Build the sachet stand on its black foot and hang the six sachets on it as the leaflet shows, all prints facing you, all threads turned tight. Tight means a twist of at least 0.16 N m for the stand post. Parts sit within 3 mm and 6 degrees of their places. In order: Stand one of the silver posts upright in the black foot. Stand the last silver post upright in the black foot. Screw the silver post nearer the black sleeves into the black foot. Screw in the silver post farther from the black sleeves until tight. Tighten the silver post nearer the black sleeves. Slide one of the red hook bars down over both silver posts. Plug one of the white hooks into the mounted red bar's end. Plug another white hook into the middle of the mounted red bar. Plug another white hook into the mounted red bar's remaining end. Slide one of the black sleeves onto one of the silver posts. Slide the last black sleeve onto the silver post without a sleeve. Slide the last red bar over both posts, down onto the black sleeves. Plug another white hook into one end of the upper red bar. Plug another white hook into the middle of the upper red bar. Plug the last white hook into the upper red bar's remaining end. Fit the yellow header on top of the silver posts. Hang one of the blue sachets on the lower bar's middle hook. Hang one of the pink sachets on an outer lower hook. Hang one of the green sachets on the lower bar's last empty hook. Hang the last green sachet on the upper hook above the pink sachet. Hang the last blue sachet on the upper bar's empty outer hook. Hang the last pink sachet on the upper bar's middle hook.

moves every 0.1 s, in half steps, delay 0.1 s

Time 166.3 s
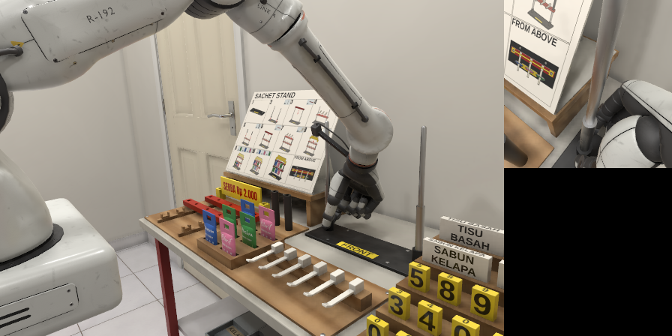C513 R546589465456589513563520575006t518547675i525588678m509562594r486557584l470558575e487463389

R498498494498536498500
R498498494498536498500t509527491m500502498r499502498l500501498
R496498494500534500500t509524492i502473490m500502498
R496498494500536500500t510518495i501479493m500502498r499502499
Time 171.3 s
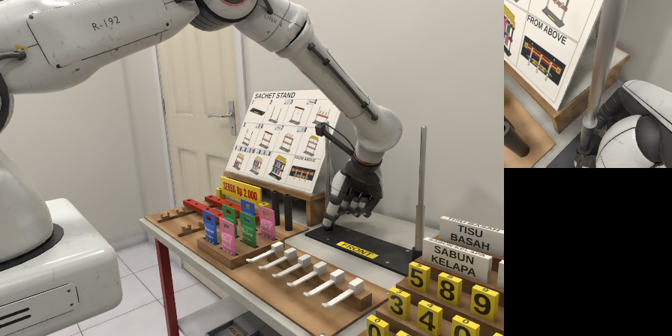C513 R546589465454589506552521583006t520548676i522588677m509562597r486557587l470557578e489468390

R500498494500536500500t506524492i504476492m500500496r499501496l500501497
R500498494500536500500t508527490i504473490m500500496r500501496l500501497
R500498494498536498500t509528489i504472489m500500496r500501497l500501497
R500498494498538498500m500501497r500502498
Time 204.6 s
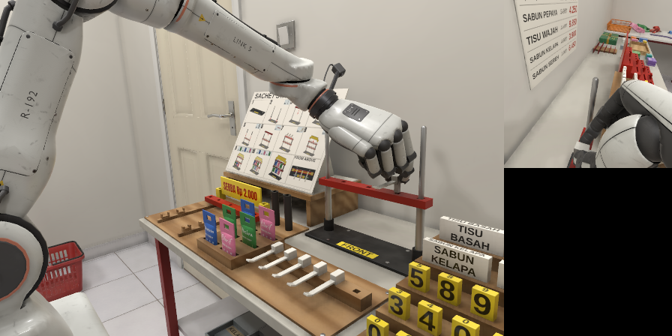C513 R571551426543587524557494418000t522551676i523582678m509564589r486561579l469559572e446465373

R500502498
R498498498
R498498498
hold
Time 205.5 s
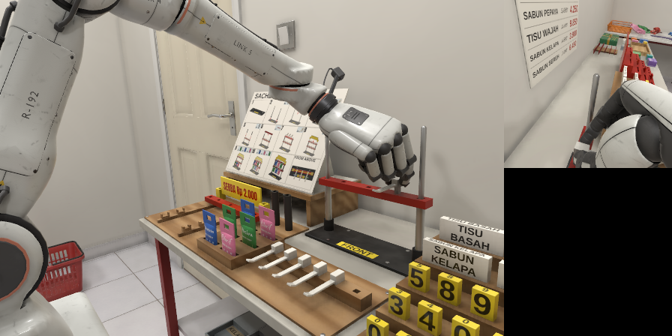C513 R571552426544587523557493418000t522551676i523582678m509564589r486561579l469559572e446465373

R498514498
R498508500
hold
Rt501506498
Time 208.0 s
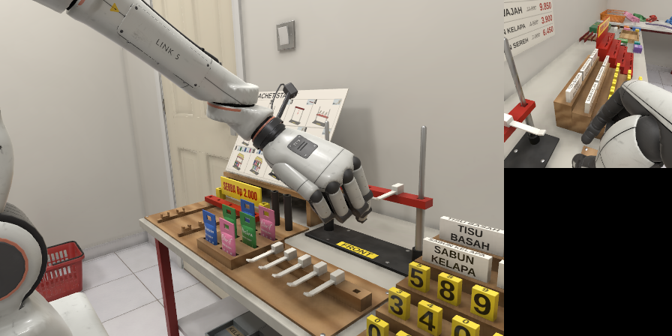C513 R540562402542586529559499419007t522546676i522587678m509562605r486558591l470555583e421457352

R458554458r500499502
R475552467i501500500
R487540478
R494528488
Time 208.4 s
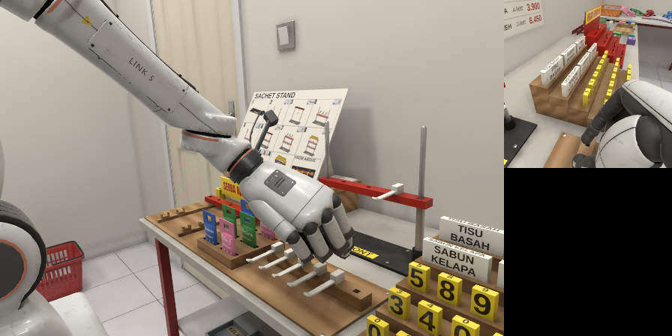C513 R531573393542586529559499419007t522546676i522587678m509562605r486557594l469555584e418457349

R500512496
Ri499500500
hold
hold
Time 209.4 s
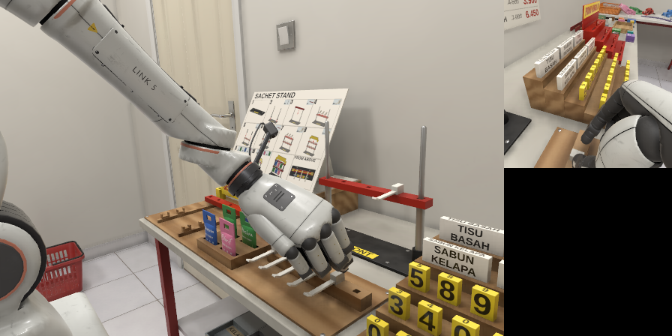C513 R530577392541586529558499419007t522546676i522587678m509562605r486557594l469555584e419457351

hold
R502506502
R504516504
R506524504
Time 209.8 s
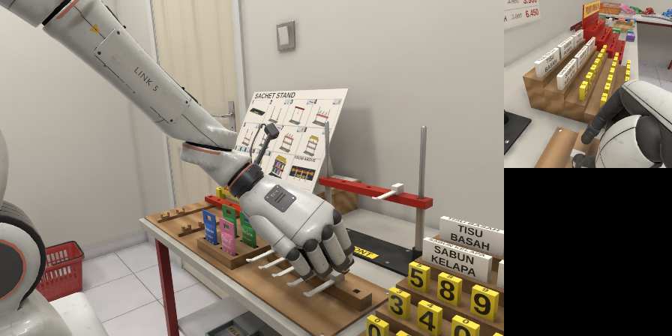C513 R531578392541586529558499419007t522546676i522587678m509562605r486557594l469555584e420457351

R508528502
R504524500502500500500
R500516500
hold
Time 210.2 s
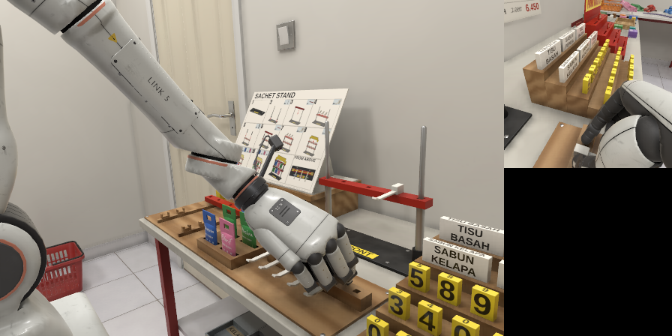C513 R532584393541586530558500419007t522546676i522587678m509562605r486557594l469555584e425457355

hold
hold
Rt500502500i500497500
Rt500504500i501495500
Ri500495500
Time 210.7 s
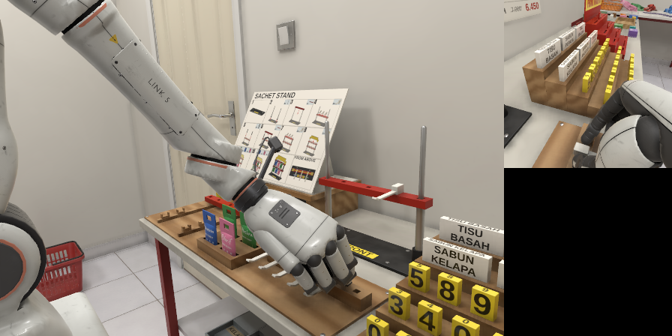C513 R532584393541586530558500419005t522547676i522585678m509562605r486557594l469555584e426457355

Rt499504500i500495500
Rt499500500i500499500
Rt500506498i501493497m500500498r500500498l501500499
Rt501513496i502487495m500499495r500500496l501501496
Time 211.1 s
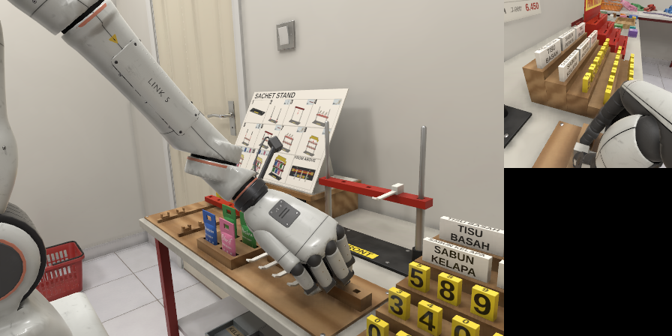C513 R532584393541586530558500419002t522549677i523582679m509562605r486557594l469555584e425457355

Rt502517494i503484494r500500496
Rt501511497i502491497m500500495r500500496l501501496
Rt501506498i501495498m500500495r500500496l501501497
Rm500500496r500500496l501501497
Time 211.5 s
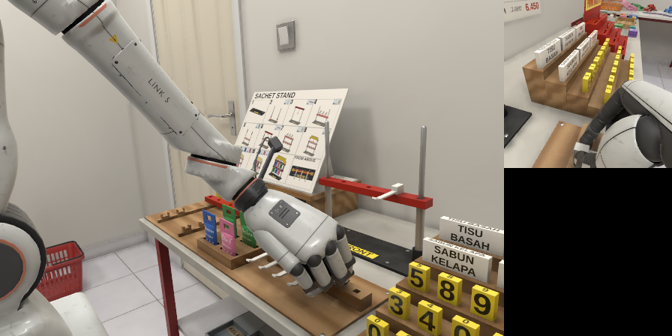C513 R532584393541586530558500419000t522551676i523581678m509562599r486557588l470557580e426457355

R500492500m500500496r500501496l500501497
R500482500m500500496r500501496l500501497
R502462500m500500496r499501496l500501497
R504442504m500500496r499501496l500501497
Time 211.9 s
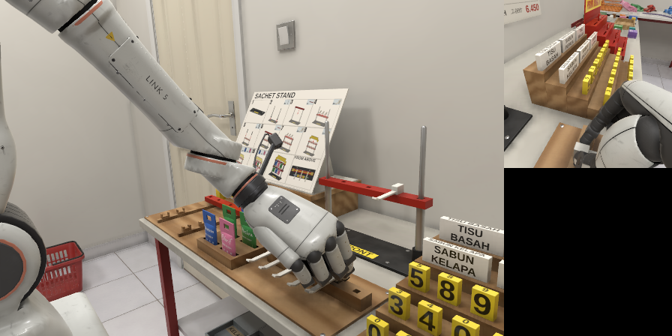C513 R532582393541586529558500419000t522550676i523581677m509562594r486558583l470558575e424457354

R511430520i501493498m500501496
R517426537498502500500t501509498i501491498r500502498l500501498
R526434561t501510497i501490497m500502498
R531442577498502500500t501512497i501488496m500501499r500502499
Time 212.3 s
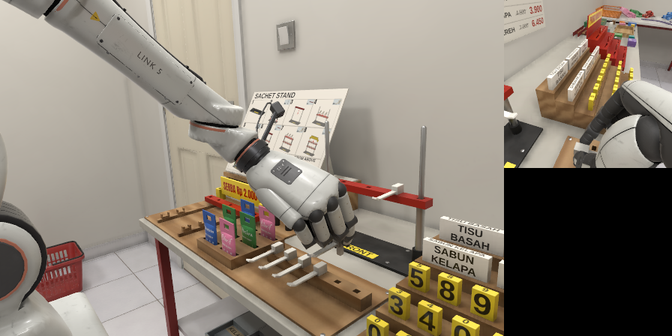C513 R535567398542586528557499418000t522551676i523581678m509563590r486560580l469560572e419457350

R535448585498504500500t501514496i502486495
R535448591t502515495i503485494
R535452591498502498500
R539454587498502498500t502515495i502485495
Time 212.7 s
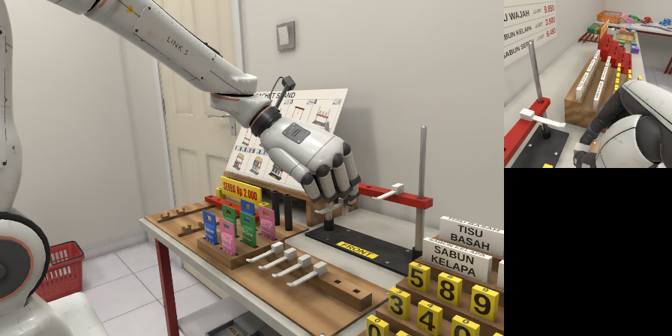C513 R542555417542587526555498417000t522551676i523580677m509564589r486561579l469560572e427458358

R549462582
R557472572
R560486560
R556498544502500498500
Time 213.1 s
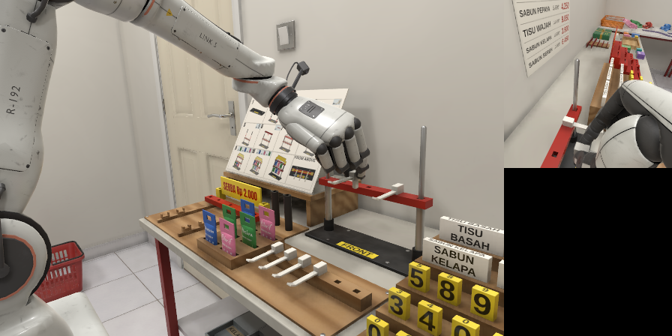C513 R553548434542587524554496416000t522551676i523581678m509564589r486561579l469560572e437462371

R543506526
R525506513
R510502502
R502498498t501512496i502487495
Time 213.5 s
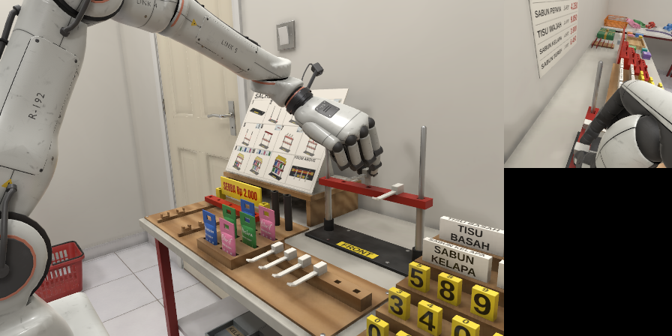C513 R561549440543587524554497416000t522551676i523581678m509564589r486561579l469560572e444466378

Rt501507498i501493497
Rt501505499i501494498
hold
hold
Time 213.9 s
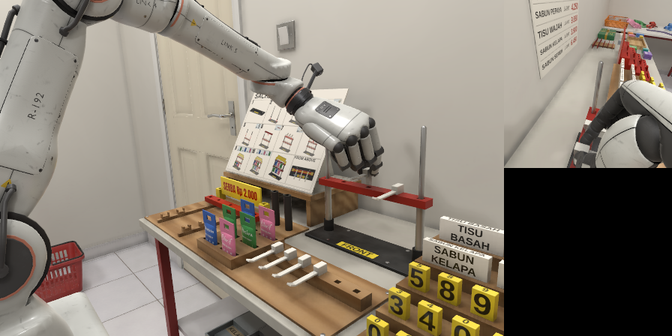C513 R561549440543587524554497416001t522550676i523581678m509564589r486561579l469560572e444466378

Ri501494498
R498496496
hold
hold
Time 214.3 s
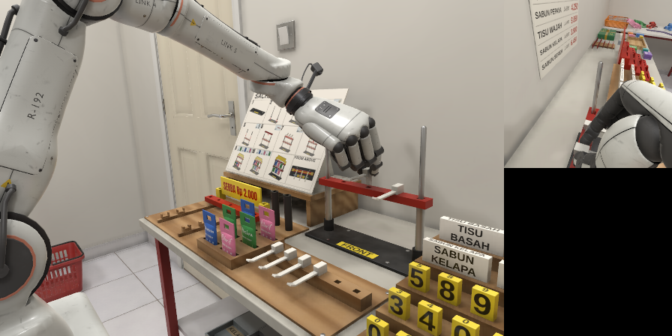C513 R561549439543587524554497416001t522550676i523581678m509564589r486561579l469560572e444466378

hold
R500500498500498502500
R500502498
R500506498500496502500
R500508498
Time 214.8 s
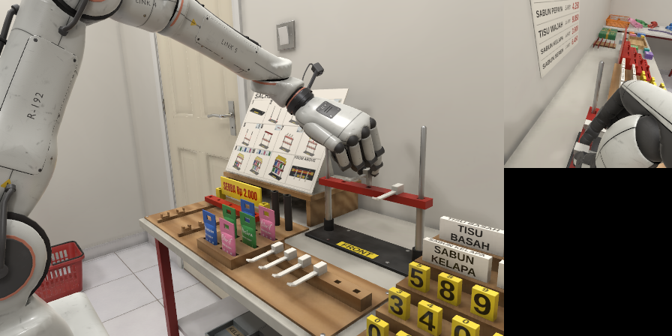C513 R561550440542587525555497417001t522550676i523581678m509564589r486561579l469560572e444466378

R500506498500498502500
R500504498
hold
R498500498
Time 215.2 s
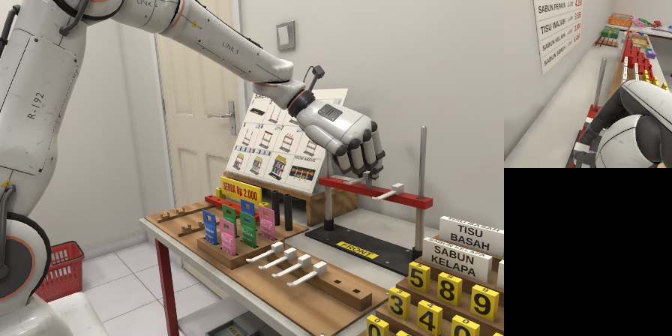C513 R561551439541588525556498417001t522550676i523581678m509564589r486561579l469560572e445466378

hold
hold
R500502498
R500506498
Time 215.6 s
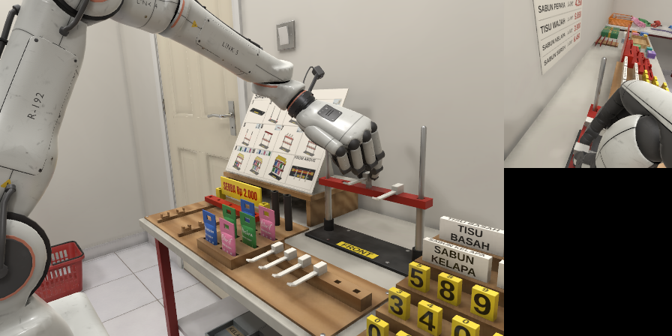C513 R561552440541588525556498417001t522550676i523581678m509564589r486561579l469560572e445466378

R500512498498500500500
R500514498
R500512498
R500506498500502502500
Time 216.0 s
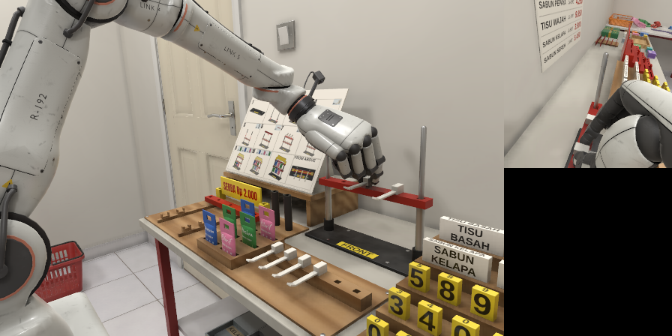C513 R561555440541588524556497418001t522550676i523581678m509564589r486561579l469560572e445467379

hold
R498500498500500500500
hold
hold
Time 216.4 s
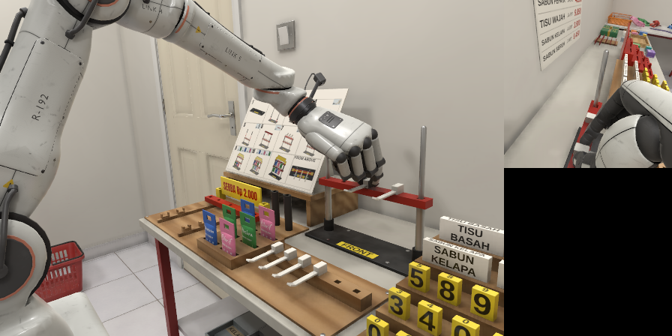C513 R561555440540588524556497417001t522550676i523581677m509564589r486561579l469560572e446467379

R500498498t500507498i500495499
Rt500503499i500498499
Rt500499500i501500500
Ri500501500
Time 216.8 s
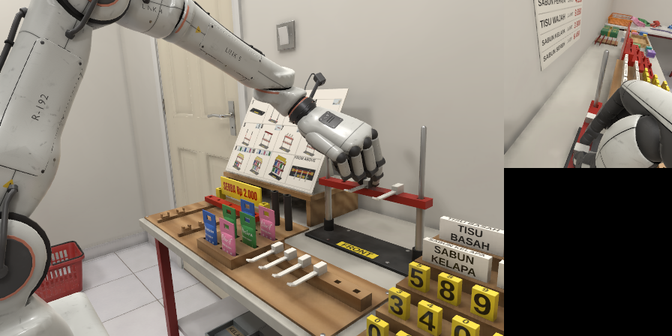C513 R561555440540588524556497417002t522550676i523581678m509564589r486561579l469560572e446467379

Rt500498500i500501500
Rt500498500i499502500
Rt500498500
Rt500498500
hold
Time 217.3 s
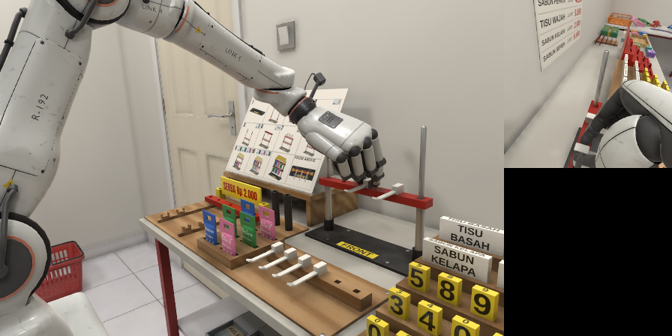C513 R561555440540588524556497417006t522547676i522584678m509564589r486561579l469560572e446467379

R494492494
R488480490t500499500
R473472479i500502500m500500503r500498503l500499502
R457472464m500498510r500497509l501497507
R442488450502498498500t499500500i499502500m500499507r500499507l500498505
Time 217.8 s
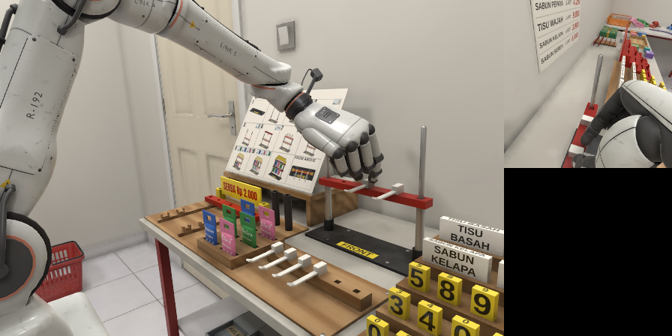C513 R558552437540588524556497417007t522546676i523584678m509564590r486560580l469559573e443465376

R432510441504498498500i499501500m500497507r500499504l501498508
R425528433504498500500m500498506r500500503
R427536431504498500500l501498504
R429542429502498500500m500500503r500500503l501500502
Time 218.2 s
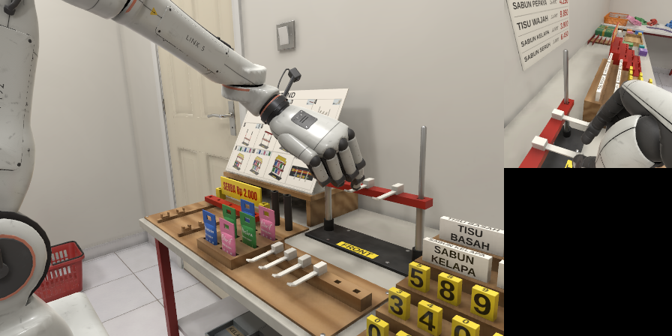C513 R544553426541587527557498418007t521545676i522587678m509560600r486558588l469556582e431459364

R435546428502500500500m500501503r500500503
R443548428r500500503l500500501
R451554428m499501502
R464552441m499501501r500499502
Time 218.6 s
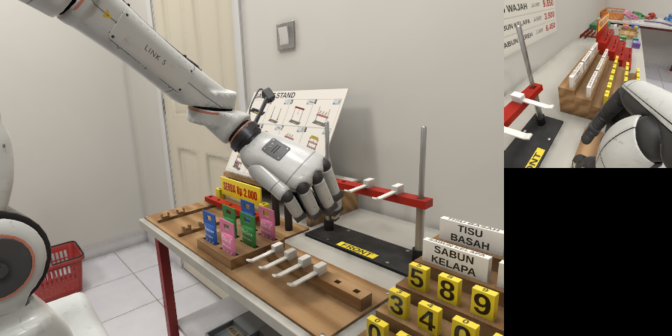C513 R530564411542586529558499419007t521545676i522587678m509561604r486558592l470556584e421457352

R474554455
R487544472
R495534484498500502500i501500500
R498518492
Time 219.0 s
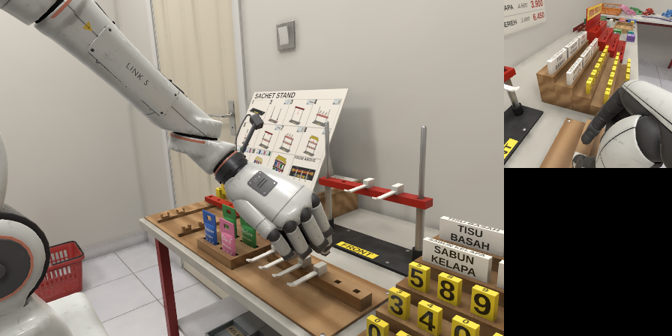C513 R524575401542586529558500419007t521545676i522587678m509562605r486557594l469555584e419457350

hold
hold
hold
hold
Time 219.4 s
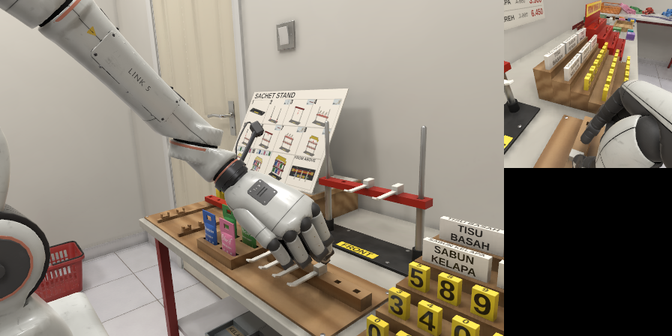C513 R524577400541586529558499419007t521545676i523587678m509562605r486557594l469555584e420457351

Ri499501500
hold
R502500500
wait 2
R500500500
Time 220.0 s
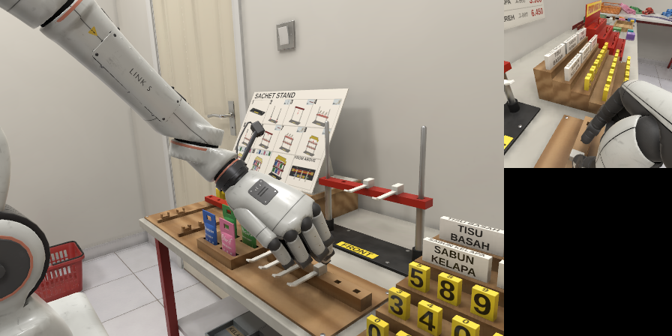C513 R524577400541587529558499419008t521545676i522587678m509562605r486557594l469555584e420457352

R502506502
R506514502
R508524502502500500500
R508528502
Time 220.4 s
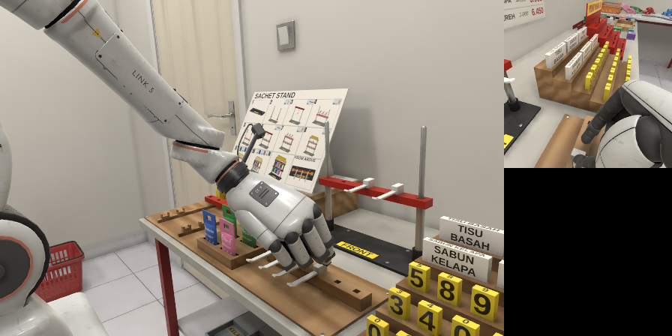C513 R525579400541587529558499419008t521545676i522587678m509562605r486557594l469555584e421457353

R504522502
R500514500m499500500
R498506500
Ri501500500
